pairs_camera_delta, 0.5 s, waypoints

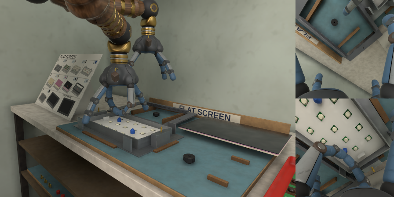R -100 58 731, -2 98 19, -72 -14 67, 0, tips 0 -8 163, 131 0 168, 0 8 162, -132 0 169. L -3 -88 904, -3 98 18, -69 11 -71, 195, tips 0 119 174, 140 0 161, 0 -119 174, -139 0 161. Camera 1026, 2 -98 -18

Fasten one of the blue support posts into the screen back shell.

R: position x=-1 y=+14 z=+2 rotation rx=-0.2 ry=+0.0 rz=+0.0 thumb thumb_x=+0 thumb_y=+2 thumb_z=-1 index index_x=+0 index_y=+0 index_z=+1 middle middle_x=+0 middle_y=-4 middle_z=-3 ring ring_x=-1 ring_y=+0 ring_z=-1 | L: position x=+0 y=+0 z=+0 index index_x=+0 index_y=+0 index_z=+0 middle middle_x=+0 middle_y=+0 middle_z=+0 ring ring_x=+0 ring_y=+0 ring_z=+0
